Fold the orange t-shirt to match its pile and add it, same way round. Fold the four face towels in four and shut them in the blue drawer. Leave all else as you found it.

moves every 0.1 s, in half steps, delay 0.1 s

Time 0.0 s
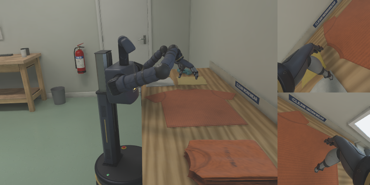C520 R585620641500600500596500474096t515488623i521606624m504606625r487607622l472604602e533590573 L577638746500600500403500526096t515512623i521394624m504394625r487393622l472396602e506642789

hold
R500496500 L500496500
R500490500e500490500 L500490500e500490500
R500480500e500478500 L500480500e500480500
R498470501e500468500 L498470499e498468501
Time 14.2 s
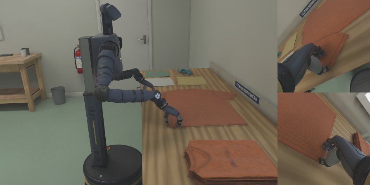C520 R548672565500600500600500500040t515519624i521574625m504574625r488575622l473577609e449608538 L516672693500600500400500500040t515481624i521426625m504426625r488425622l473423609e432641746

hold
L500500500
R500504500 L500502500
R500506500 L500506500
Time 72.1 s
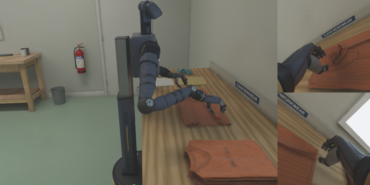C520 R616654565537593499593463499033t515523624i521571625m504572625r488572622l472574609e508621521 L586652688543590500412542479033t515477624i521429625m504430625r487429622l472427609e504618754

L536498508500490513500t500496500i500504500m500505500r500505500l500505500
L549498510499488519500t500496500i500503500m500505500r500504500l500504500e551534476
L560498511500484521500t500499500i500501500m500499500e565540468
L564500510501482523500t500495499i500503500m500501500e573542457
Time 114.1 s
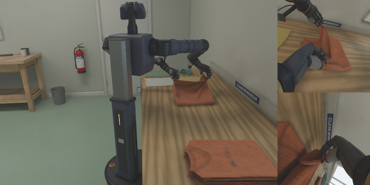C520 R634644702499563422598517513000t517544621i520560625m504559624r488554622l472556609e614570664 L571643700505564423402487483000t516455622i522442625m504447623r488447622l473446609e466609752

R500542535494496502500 L499544538493496504500m500501500
R500544535492496502500 L498544536493496504500i499512496
R502542535495496504500 L499542532495496504500m500501500
R500540529495496504500 L500540529495496504500
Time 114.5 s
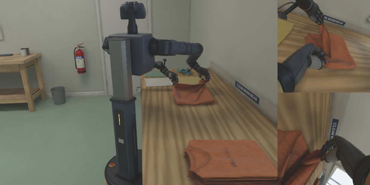C520 R635653710500559419597520514000t517544621i520560625m504559624r488554622l472556609e606578674 L570653708505560420403483482000t515455622i522442626m504447623r488448622l473447609e465612750

R501534523495496504500 L499534523495498504500i498512496
R501526516 L499524517497498503500r500501500
R499516511m500495499 L498516509
R499506504 L501506504m500501499
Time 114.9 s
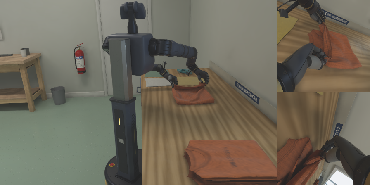C520 R635659715500556417596523515000t517544621i520560625m504559624r488554622l472556609e598585682 L570659713505557418404480480000t515455622i521442626m504448623r488449622l473447609e465615747

Ri500489496 Ll500501500
Rt501511496m500495498r500499500l500499500
Lm500501500
L498500501
hold
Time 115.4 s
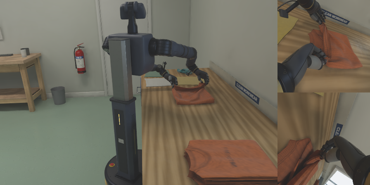C520 R635660715500556417596523515000t517544622i520559625m503558625r488553622l472555609e597586682 L570660713505557418404480480000t515455622i521442626m504448623r488449622l473448609e465616747

Rm501494497 Li499512495
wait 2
R499502502498500501500i500488496m500494498 L503502503t503488495
R499504502 L504502507
R495508506 L505504511
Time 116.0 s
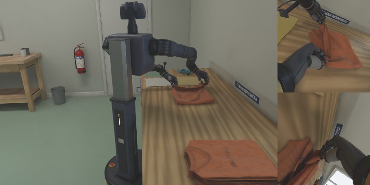C520 R635660715500556417596523515000t517544622i521559625m504558625r488553622l472555609e597586683 L570660713505557418404480480000t514455622i521442626m504449623r488449622l473448609e465616747

R496510507t500512495r500499500 L509508516
R495512510l501499500 L510510518
R494512508 L509508516
R495510506 L508506512
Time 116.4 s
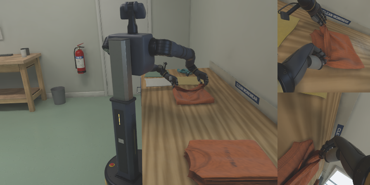C520 R634662717500556417596523515000t517544622i521559625m504558626r488553622l472555609e594589685 L572662717505557418404480480000t514455622i521442626m504449623r488449622l473448609e468616746

L505504509
R501502502
hold
L500500500
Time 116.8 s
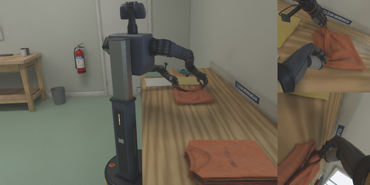C520 R633663717500556417596523515000t517544622i521559625m504558626r488552622l473554609e591590686 L573663719505557418404480480000t514455622i521442626m504449623r488449622l473448609e469616745

hold
Rt500510496i499489497
Rt500507497i499491497m501496498 L501500502t502493498i500510497m500499501r500498500l500498500
R499498502t499506498i500492497 Lt501504501i500503499m500495502r500494500l500495500
Rt499502499i500494498m500498499r500502500l499502500 L501498502t501510503i500499500m500492502r500492500l500493500
R499498502t499495501i500500499m500501499r500506500l499506500 L499498504t500512502i499498499r500492500
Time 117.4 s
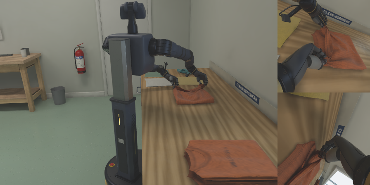C520 R633663718500556417596523515000t517543622i521558626m504558625r488552622l473554609e591590686 L573663719505557418404480480000t515455622i521442626m504447624r488447622l473446609e469616745

R501498502t498489502i500504500m500505500r500508499l501507500 L499498504t500513502i500494500m500491501r500493500l500494500
R501500502r500508500l501507500 Lt500506500i500496500m500496500r500496500l500495500
R499500502t499489501i500507500m500507500r500508500l500508500 L501500502t500505500i500495500m500495500r500495500l500493500
R499500502t500495500i500503500m500503500 L499500504i500497500r500496500l500494500
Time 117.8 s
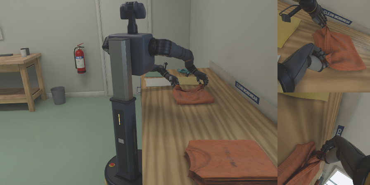C520 R633663718500556417596523515012t515534624i521561625m504561625r488560621l473561609e591591687 L573662720505557418404480480016t515469624i521438625m504438625r488438622l473438609e469616745

R501498502t500494500i500505500m500505500r500506500l500507500 L499498504t500505500i500495500m500495500r500494500l500493500
R501500502
R501500502t500495500i500506500m500505500r500505500l500506500 L501498502t500505500i500495500m500495500r500495500l500495500
R499498502i500504500 L499498504
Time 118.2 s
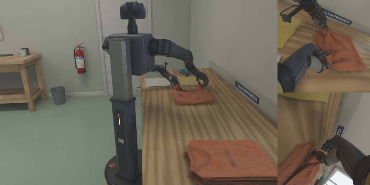C520 R633663719500556417596523515024t515527624i521566625m504567625r488567622l473569609e590591687 L573662720505557418404480480025t515473624i521433625m504433625r488432622l473430609e470616745

R498492509 L500494508
R496486516m500501500r500501500 L500488515
R495476525 L499478525t500501500
R494466529502500499500t500495500i500504500m500504500r500504500l500504500 L499470532t500504500i500496500m500496500r500496500l500496500e501476518
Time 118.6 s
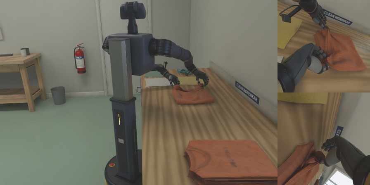C520 R633662721500556417596523515031t515524624i521570625m504570625r488570622l472573609e587591689 L573661722505557418404480480031t515476624i521430625m504430625r488429622l473427609e470615746

R494462521508498500500m500504500 L500466521507500502500t500505500e499470523
R493462506513498502500 L500464506514500504500
R496462493520498502500e577436456 L501464496518500505500
R495462491524498503500r500501500 L502462493520500504500
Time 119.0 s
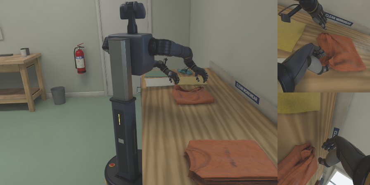C520 R631654725500560420596522517039t515520624i521574625m504574625r488574622l472577609e592584688 L573654727504561421404480479039t515480624i521426625m504426625r487426622l473424610e469609751

R493462492525498505500 L500464494523500506500
R493462490525498505500 L498466492525498505500
R494466487522498504500 L499468490523498506500
R495472483520498502500 L502472485520500504500
